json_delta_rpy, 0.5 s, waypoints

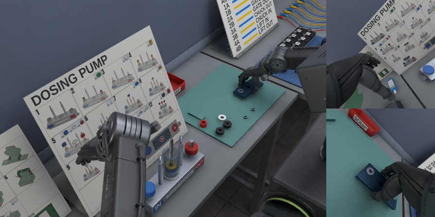R 492 -495 26, 0 0 -100, 100 -5 0, 50, tips 14 12 104, 17 75 107, 3 72 105, -11 72 102, -23 75 92. L 438 277 302, 0 0 -100, -100 0 0, 81, tips 13 10 103, 18 -89 104, 3 -90 105, -11 -90 102, -24 -88 86. Base. Camera -7 587 934, 50 -56 -66, -76 -65 -2

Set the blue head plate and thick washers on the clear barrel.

{"right": {"position": {"x": -4.2, "y": 51.9, "z": 60.2}, "rotation": {"roll": 0.0, "pitch": -0.1, "yaw": -0.5}, "grip": 0.43, "thumb": {"thumb_x": -0.9, "thumb_y": 14.8, "thumb_z": -1.9}, "index": {"index_x": -0.1, "index_y": -0.9, "index_z": 0.0}, "middle": {"middle_x": 0.6, "middle_y": -13.0, "middle_z": -1.9}, "ring": {"ring_x": 0.1, "ring_y": -2.8, "ring_z": 0.0}, "little": {"little_x": -0.1, "little_y": 0.9, "little_z": -0.3}}, "left": {"position": {"x": -0.3, "y": 0.4, "z": 0.1}, "rotation": {"roll": 0.0, "pitch": -0.1, "yaw": 0.0}}}
